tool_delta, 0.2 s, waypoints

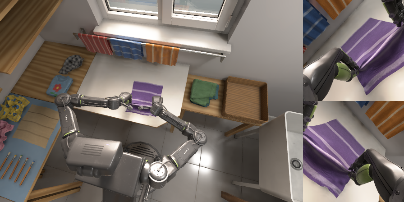R -42 1039 406, -1 100 0, 1 0 100, 0, tips 15 33 123, 21 46 124, 3 44 124, -13 47 122, -28 49 109. L -238 1041 436, 0 100 0, -39 0 -92, 0, tips 15 -36 125, 22 -49 125, 5 -48 125, -13 -47 122, -28 -49 110. Base. Camera 1887, -6 92 39, 100 7 0

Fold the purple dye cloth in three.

R499503488499500499500t503521493i499487494m501496498r500501500l500501500 L500495488500499501500t503473488i497515493m499506497r500499500l500500500 B500500500
